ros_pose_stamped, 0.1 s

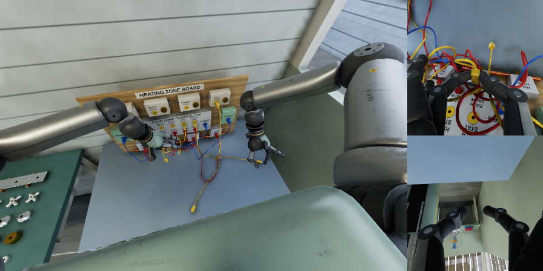R 328 -346 187, -57 -14 -81, 13 -99 8, 25, tips 0 -22 145, 23 102 129, 0 21 146, -23 103 129. L 516 89 205, 19 -22 -96, 9 97 -21, 6, tips 0 13 143, 23 -79 145, 0 -11 146, -23 -77 145. Base. Camera 127 -19 775, 58 -15 -80, -24 -97 0
right_pose: {position: {x: 0.3281, y: -0.3465, z: 0.1867}, orientation: {x: 0.950, y: 0.049, z: -0.302, w: 0.056}}
right_gripper: {position: 0.0250}
right_thumb: {thumb_x: 0.0000, thumb_y: -0.0218, thumb_z: 0.1448}
right_index: {index_x: 0.0230, index_y: 0.1024, index_z: 0.1291}
right_middle: {middle_x: 0.0000, middle_y: 0.0209, middle_z: 0.1463}
right_ring: {ring_x: -0.0230, ring_y: 0.1026, ring_z: 0.1292}
left_pose: {position: {x: 0.5157, y: 0.0894, z: 0.2046}, orientation: {x: 0.036, y: 0.988, z: -0.109, w: 0.100}}
left_gripper: {position: 0.0063}
left_thumb: {thumb_x: 0.0000, thumb_y: 0.0131, thumb_z: 0.1432}
left_index: {index_x: 0.0230, index_y: -0.0786, index_z: 0.1447}
left_middle: {middle_x: 0.0000, middle_y: -0.0109, middle_z: 0.1460}
left_ring: {ring_x: -0.0230, ring_y: -0.0771, ring_z: 0.1452}
base: {forward: 0.0000, left: 0.0000, turn_left: 0.000}

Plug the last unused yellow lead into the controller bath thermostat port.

right_pose: {position: {x: 0.3283, y: -0.3465, z: 0.1866}, orientation: {x: 0.950, y: 0.049, z: -0.302, w: 0.056}}
right_gripper: {position: 0.0249}
right_thumb: {thumb_x: 0.0000, thumb_y: -0.0223, thumb_z: 0.1444}
right_index: {index_x: 0.0230, index_y: 0.1021, index_z: 0.1294}
right_middle: {middle_x: 0.0000, middle_y: 0.0207, middle_z: 0.1463}
right_ring: {ring_x: -0.0230, ring_y: 0.1026, ring_z: 0.1293}
left_pose: {position: {x: 0.5160, y: 0.0894, z: 0.2045}, orientation: {x: 0.036, y: 0.988, z: -0.109, w: 0.100}}
left_gripper: {position: 0.0000}
left_thumb: {thumb_x: 0.0000, thumb_y: -0.0222, thumb_z: 0.1197}
left_middle: {middle_x: 0.0000, middle_y: 0.0394, middle_z: 0.1005}
left_ring: {ring_x: -0.0230, ring_y: -0.0775, ring_z: 0.1450}
base: {forward: 0.0001, left: 0.0000, turn_left: 0.000}
